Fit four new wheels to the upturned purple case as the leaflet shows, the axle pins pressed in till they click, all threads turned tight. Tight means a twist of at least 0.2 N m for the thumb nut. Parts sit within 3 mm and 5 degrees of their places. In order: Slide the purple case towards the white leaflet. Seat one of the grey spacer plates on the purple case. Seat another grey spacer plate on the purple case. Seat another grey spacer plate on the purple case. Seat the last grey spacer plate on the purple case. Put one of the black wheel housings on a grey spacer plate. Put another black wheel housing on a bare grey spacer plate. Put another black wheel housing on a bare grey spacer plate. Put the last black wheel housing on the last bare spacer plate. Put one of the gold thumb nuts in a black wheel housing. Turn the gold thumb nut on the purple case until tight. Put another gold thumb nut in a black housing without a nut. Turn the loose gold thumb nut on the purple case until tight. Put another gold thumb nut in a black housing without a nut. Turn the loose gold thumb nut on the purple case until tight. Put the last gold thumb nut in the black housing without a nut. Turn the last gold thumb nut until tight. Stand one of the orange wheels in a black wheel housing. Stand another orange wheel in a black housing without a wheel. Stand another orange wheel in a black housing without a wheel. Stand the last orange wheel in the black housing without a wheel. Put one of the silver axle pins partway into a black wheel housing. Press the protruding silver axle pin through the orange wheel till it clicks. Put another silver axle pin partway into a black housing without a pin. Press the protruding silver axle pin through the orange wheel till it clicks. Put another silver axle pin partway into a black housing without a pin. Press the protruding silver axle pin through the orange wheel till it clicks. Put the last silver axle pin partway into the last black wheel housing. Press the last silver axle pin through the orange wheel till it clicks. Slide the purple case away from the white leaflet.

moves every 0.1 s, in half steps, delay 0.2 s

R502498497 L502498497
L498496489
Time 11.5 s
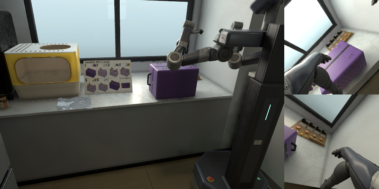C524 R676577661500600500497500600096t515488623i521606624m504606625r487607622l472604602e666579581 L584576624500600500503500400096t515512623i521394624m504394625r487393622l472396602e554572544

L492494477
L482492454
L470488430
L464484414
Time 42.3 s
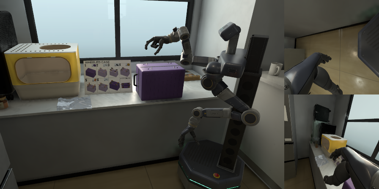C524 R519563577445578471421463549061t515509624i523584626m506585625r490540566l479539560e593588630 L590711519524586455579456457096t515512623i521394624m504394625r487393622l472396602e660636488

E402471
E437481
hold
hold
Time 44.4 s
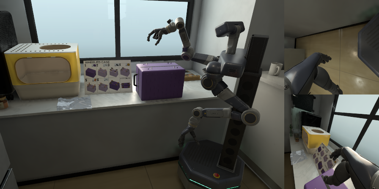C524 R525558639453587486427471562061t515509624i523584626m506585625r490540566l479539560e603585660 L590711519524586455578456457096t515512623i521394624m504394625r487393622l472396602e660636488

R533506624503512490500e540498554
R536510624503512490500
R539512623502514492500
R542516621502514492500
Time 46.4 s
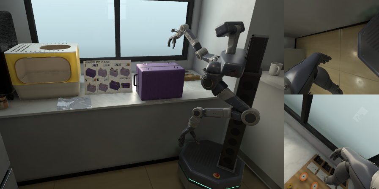C524 R584592760488599503459492591061t515509624i523584626m506585625r490540566l479539560e645593695 L590710519524586455579456457096t515512623i521394624m504394625r487393622l472396602e660636488

R570578567499512490500
R566586560500510493500
R562592556500510493500
R556598547500508493500
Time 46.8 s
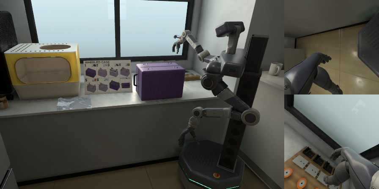C524 R600610776495600502466496594061t515509624i523584626m506585625r490540566l479539560e651600696 L590710519524586455579456457096t515512623i521394624m504394625r487393622l472396602e660636488

R549602539499508495500
R543608533500506496500
R534612525499504497500e521548496
R525614517499504497500
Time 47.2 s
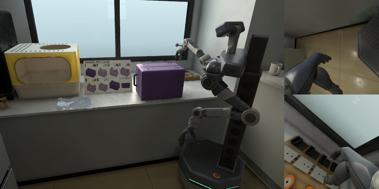C524 R611633785499600501471499596061t515509624i523584626m506585625r490540566l479539560e655609696 L590710519524586455579456457096t515512623i521394624m504394625r487393622l472396602e660636488

R519606511501504498500
R509580505
R505550503
R501522498
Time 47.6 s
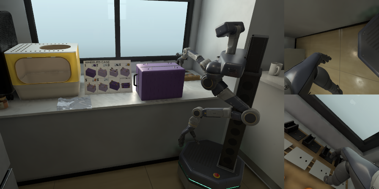C524 R615655789501600500473500596061t515509624i523584626m506585625r490540566l479539560e657619695 L590710519524586455579456457096t515512623i521394624m504394625r487393622l472396602e660636488

hold
hold
R501496498
hold
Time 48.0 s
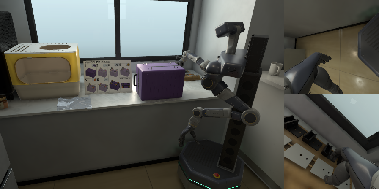C524 R615659789501600501473499596061t515509624i523584626m506585625r490540566l479539560e657620694 L590710519524586455579456457096t515512623i521394624m504394625r487393622l472396602e660636488

hold
hold
hold
R499496497
R498496496
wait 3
R500506496
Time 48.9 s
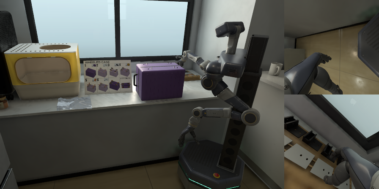C524 R615658789501600501473499596061t515509624i523584626m506585625r490540566l479539560e657620694 L590710519524586455579456457096t515512623i521394624m504394625r487393622l472396602e660636488

R501514494
R501524494
R501528494
R501530494
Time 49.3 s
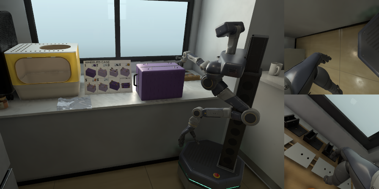C524 R615662788500600501473499596061t515509624i523584626m506585625r490540566l479539560e658622694 L590710519524586455579456457096t515512623i521394624m504394625r487393622l472396602e660636488

R500524496499500502500
R500518496
R501512498500500500500
R501504498
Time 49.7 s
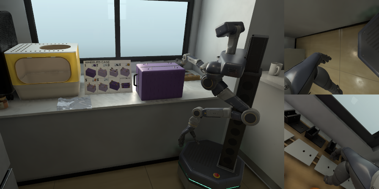C524 R615668787500600500473500596061t515509624i523584626m506585625r490540566l479539560e658625693 L590710519524586455579456457096t515512623i521394624m504394625r487393622l472396602e660636488

hold
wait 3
Rt500505500i500496500m500495500
R501498498
Rt500505500i500496500m500495500
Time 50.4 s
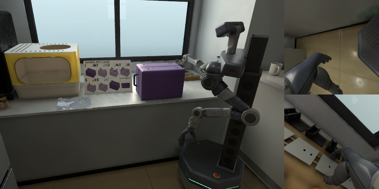C524 R615669787500600500473500596060t515509624i523584626m506585625r490540566l479539560e658625693 L590710519524586455579456457096t515512623i521394624m504394625r487393622l472396602e660636488

Rt500504500i500495500m500495500
Rt500499500m499500500
R501498498i500495500m500501500
Rt500503500i500498500m500498500
